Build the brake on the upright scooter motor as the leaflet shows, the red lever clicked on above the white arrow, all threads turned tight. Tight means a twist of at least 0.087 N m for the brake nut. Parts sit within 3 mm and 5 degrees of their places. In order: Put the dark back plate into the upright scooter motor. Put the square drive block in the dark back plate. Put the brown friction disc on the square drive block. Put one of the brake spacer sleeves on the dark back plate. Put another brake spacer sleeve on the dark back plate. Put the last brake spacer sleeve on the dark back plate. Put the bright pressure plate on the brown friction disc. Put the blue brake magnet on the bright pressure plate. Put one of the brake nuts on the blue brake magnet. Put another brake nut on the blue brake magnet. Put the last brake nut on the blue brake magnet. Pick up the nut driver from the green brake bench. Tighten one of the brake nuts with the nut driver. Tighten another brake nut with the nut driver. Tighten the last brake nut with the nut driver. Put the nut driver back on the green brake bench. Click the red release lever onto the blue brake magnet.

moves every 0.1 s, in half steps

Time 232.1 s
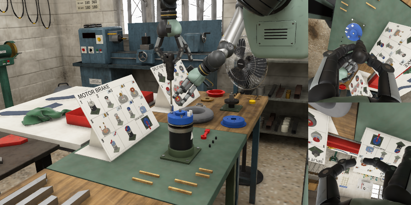C517 R527587588434565539474529408015t500483629i523603629m500515631r477602630e612494618 L514541524500600499400500504019t500519645i523482646m500482646r477422645e502434457

L496498495500434500500e490512501
L499498496500476500500
hold
hold
L499504498499500498500
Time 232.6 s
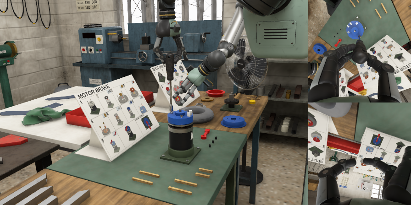C517 R527587588434565539474529408015t500483629i523603629m500515631r477602630e612494618 L513541524500600499403500474019t500519645i523482646m500482646r477422645e501436457

L497508500497500497500
L499508498
L500506497500506500500
L505504496500530500500
L507504496500556500500
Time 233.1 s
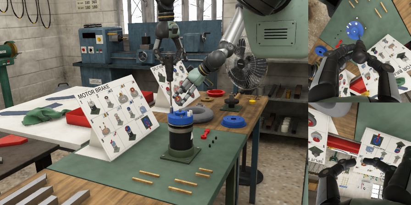C517 R527587588434565539474529408015t500483629i523603629m500515631r477602630e612494618 L513542525501600498401501483019t500519645i523482646m500482646r477422645e501437458

L509504498500570500500e520484512
L507504496501574502500
L509504495501574502500
L508504494500572500500
L506504492500574500500
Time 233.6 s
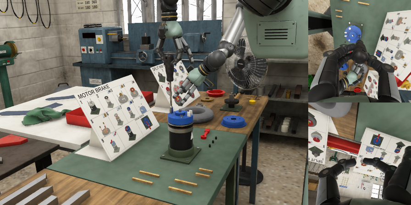C517 R527587588434565539474529408015t500483629i523603629m500515631r477602630e613494618 L514543525499600498409500541019t500519645i523482646m500482646r477422645e506432460

L506504492500568500500e518484506
L505502493500544500500
hold
hold
hold
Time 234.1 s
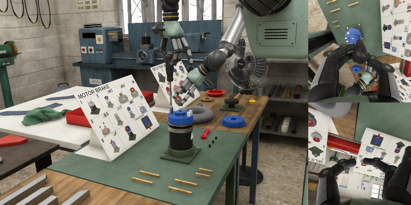C517 R527587588434565539474529408015t500483629i523603629m500515631r477602630e612494618 L515543524499600498432501573019t500519645i523482646m500482646r477422645e508429460

L504504492500530500500
L505504490500560500500
L507502489500570500500
L507502489500574500500
L504502489500574500500e518486500
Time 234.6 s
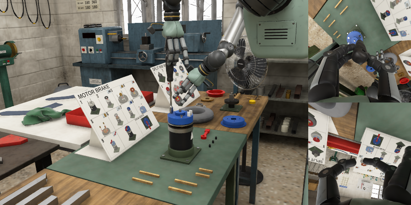C517 R527587588434565539474529408015t500483629i523603629m500515631r477602630e612494618 L516543523498600498467501594019t500519645i523482646m500482646r477422645e511427460

L501502489500574500500e518486500
L501502489500572500500e514488498
L501502489500566500500e512490498
L502502490500542500500e506494500
Le500500503
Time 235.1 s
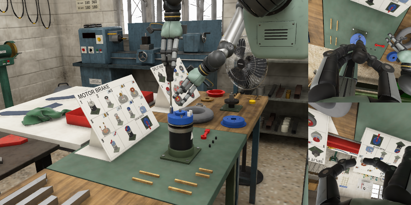C517 R527587588434565539474529408015t500483629i523603629m500515631r477602630e613494618 L516543522497600500531501595019t500519645i523482646m500482646r477422645e515423459

hold
hold
L502494496
L502488496500492500500
L500488500500452500500
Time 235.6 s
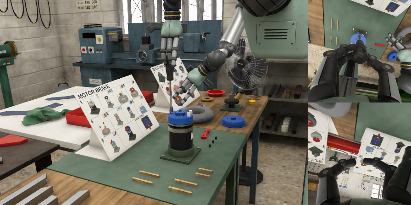C517 R527587588434565539474529408015t500483629i523603629m500515631r477602630e613494618 L516541522498600500525501597019t500519645i523482646m500482646r477422645e515423458

L501494504500410500500e484516506
L499498508500390500500
L496498508500388500500
L495498507500388500500e475524505
L493498504501386502500e477524504
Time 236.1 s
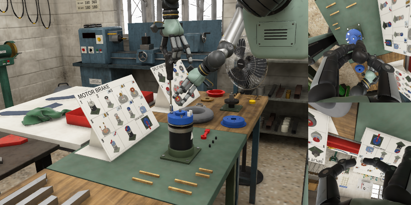C517 R527587588434565539474529408015t500483629i523603629m500515631r477602630e613494618 L515541524499600497430501571019t500519645i523482646m500482646r477422645e509428459

L492498499501386502500e473526502
L492498499500388500500
L490500498500388500500e473526496
L492500496500392500500e476526494
L495498497500432500500e485516497
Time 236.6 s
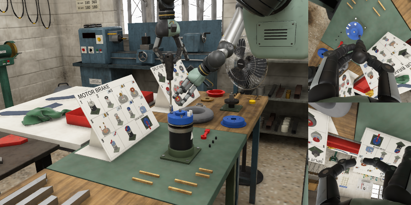C517 R527587588434565539474529408015t500483629i523603629m500515631r477602630e613494618 L513541525501600497402500479019t500519645i523482646m500482646r477422645e502435458

L499498496
hold
L502498496500500500500
L502498496
hold
hold
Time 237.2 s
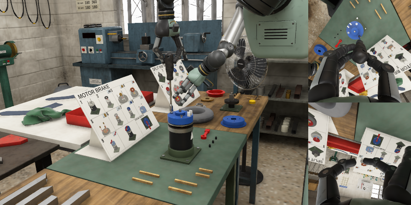C517 R527587588434565539474529408015t500483629i523603629m500515631r477602630e612494618 L513541525501600497403500475019t500519645i523482646m500482646r477422645e501436458

hold
L502504499
L501508502
L500510500
L502506499502504499500
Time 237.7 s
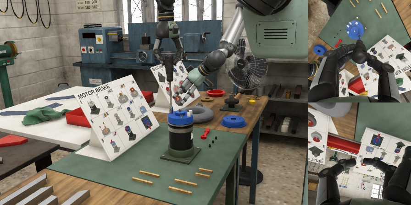C517 R527587588434565539474529408015t500483629i523603629m500515631r477602630e612494618 L513543525501600497403501476019t500519645i523482646m500482646r477422645e501437459

L505504496502530499500
L506504495500558500500
L507504496500568500500e519486513
L507504496500572500500e520484512
L509504495500574500500e519486510
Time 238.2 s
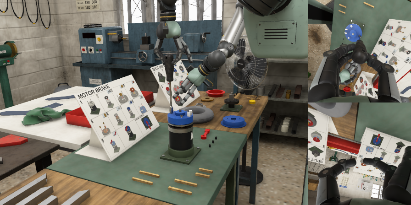C517 R527587588434565539474529408015t500483629i523603629m500515631r477602630e612494618 L514543526500600497405501530019t500519645i523482646m500482646r477422645e504434460

L509504492500572500500e516486507
L508504491500572500500e515486505
L505504490500568500500e515488505
L505504493500544500500
hold
